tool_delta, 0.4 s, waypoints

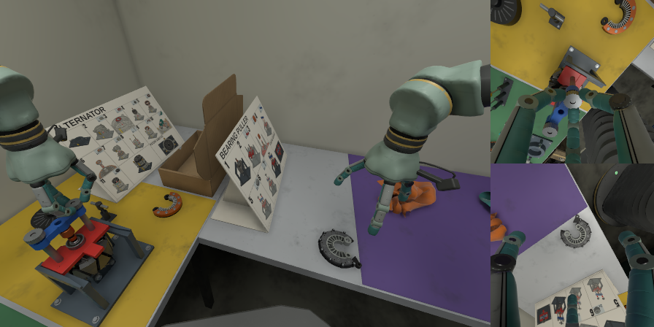R 286 363 327, 0 100 0, -99 0 -15, 142, tips 0 -82 147, 71 41 147, -71 41 147. L -366 340 302, 0 100 -1, 72 0 69, 23, tips 0 20 146, 15 -10 146, -18 -8 146. Base. Camera 1390, 0 62 79, 100 0 0

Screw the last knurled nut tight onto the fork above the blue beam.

R500500500500500500500 L505500486500500499512t500507500i508496500m495495500 B501500499
